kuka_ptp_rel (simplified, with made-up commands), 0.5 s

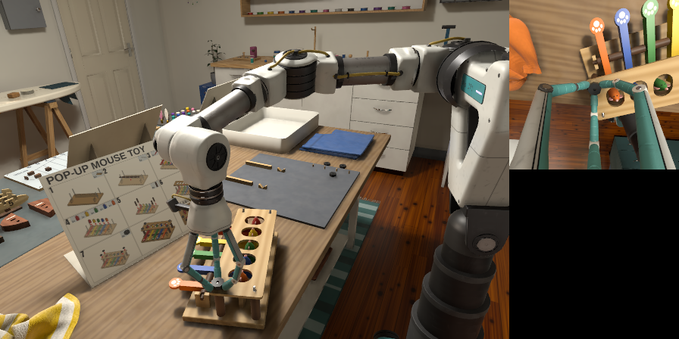R joints 94 -8 -105 59 -81 78 17, 527 213 108, 0 0 -100, -66 -75 0, 21, tips 0 -17 198, 15 9 199, -15 9 199. Torso joints 339. Base. Camera 313 690 612, 23 -87 -44, -97 -23 -4

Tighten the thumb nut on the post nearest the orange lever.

PTP_REL {A1 1.06, A2 0.06, A3 -1.77, A4 0.55, A5 1.72, A6 -1.48, A7 63.71}
GRIP(6.6)
